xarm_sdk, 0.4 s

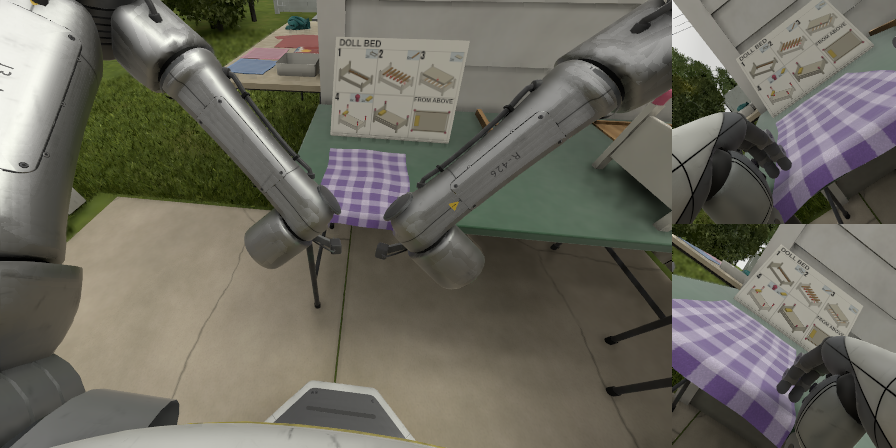R 525 -108 12, 41 2 -91, 91 -1 41, 59, tips 13 14 134, 25 89 135, 6 88 135, -12 89 131. L 529 94 12, 41 -4 -91, -91 2 -41, 59, tips 12 -13 134, 25 -88 136, 7 -89 135, -11 -89 132. Base. Head 6 48. Camera 133 8 437, 66 7 -75, 11 -99 0
right.set_servo_cartesian([525.2, -108.4, 11.6, 155.8, -1.6, 89.8])
right.set_gripper_position(481)
right.move_thumb(12.5, 13.6, 133.7)
right.move_index(24.8, 88.7, 135.4)
right.move_middle(6.5, 88.4, 135.1)
right.move_ring(-11.7, 88.8, 131.4)
left.set_servo_cartesian([529.0, 93.8, 11.9, -155.8, -1.4, -92.1])
left.set_gripper_position(484)
left.move_thumb(12.4, -13.1, 134.2)
left.move_index(24.7, -88.0, 135.8)
left.move_middle(6.6, -88.6, 135.3)
left.move_ring(-11.1, -88.9, 131.5)
base.move(0.0, 0.0, 0.0)
head.move(6.0, 48.0)

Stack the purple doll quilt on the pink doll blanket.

right.set_servo_cartesian([528.9, -109.8, 4.6, 146.1, -0.6, 89.8])
right.set_gripper_position(482)
right.move_thumb(12.7, 13.4, 133.7)
right.move_index(24.8, 88.6, 135.4)
right.move_middle(6.5, 87.9, 135.0)
right.move_ring(-11.7, 88.7, 131.3)
left.set_servo_cartesian([532.1, 96.5, 4.6, -145.8, -1.0, -91.9])
left.set_gripper_position(485)
left.move_thumb(12.6, -12.9, 134.2)
left.move_middle(6.7, -88.5, 135.3)
left.move_ring(-11.1, -88.8, 131.5)
base.move(-0.1, 0.1, 0.0)
